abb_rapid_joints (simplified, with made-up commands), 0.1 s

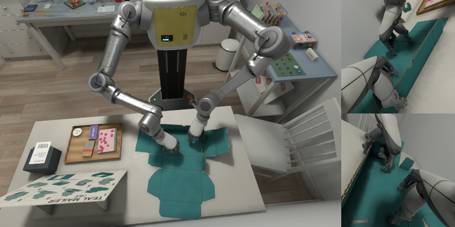R joints 49 38 -59 95 56 -50 6, 671 -69 19, 4 2 -100, 57 82 4, 52, tips 10 0 134, 17 88 139, 7 48 68, -11 46 60. L joints 94 39 -129 106 31 -27 95, 603 61 24, -11 10 -99, -81 57 15, 44, tips 12 -8 134, 16 -90 135, 7 -47 80, -11 -43 71. Torso joints 729. Base. Camera 964 -89 873, -51 3 -86, 8 100 -1
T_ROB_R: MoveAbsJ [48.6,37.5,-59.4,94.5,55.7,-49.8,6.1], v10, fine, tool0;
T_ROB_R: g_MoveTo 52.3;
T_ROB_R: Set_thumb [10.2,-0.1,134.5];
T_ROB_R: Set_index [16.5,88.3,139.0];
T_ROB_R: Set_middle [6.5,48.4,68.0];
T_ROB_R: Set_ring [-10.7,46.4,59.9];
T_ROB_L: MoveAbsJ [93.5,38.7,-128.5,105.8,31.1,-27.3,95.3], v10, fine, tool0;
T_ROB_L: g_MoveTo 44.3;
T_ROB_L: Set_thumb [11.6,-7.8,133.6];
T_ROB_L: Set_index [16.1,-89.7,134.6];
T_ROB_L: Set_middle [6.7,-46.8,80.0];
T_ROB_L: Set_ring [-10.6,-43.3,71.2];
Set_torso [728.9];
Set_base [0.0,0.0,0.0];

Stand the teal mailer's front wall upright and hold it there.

T_ROB_R: MoveAbsJ [48.9,38.5,-59.0,97.2,54.9,-51.4,7.8], v150, fine, tool0;
T_ROB_R: g_MoveTo 0.0;
T_ROB_R: Set_thumb [12.2,42.6,130.8];
T_ROB_R: Set_index [18.8,62.2,136.4];
T_ROB_R: Set_middle [6.5,48.5,67.9];
T_ROB_R: Set_ring [-10.7,45.5,60.6];
T_ROB_L: MoveAbsJ [94.2,36.6,-130.7,104.3,34.7,-25.4,94.0], v100, fine, tool0;
T_ROB_L: g_MoveTo 47.3;
T_ROB_L: Set_thumb [12.6,-10.0,133.8];
T_ROB_L: Set_index [17.1,-100.5,135.6];
T_ROB_L: Set_middle [6.8,-46.8,79.8];
T_ROB_L: Set_ring [-10.6,-43.4,71.8];
Set_torso [726.9];
Set_base [0.1,0.1,0.0];
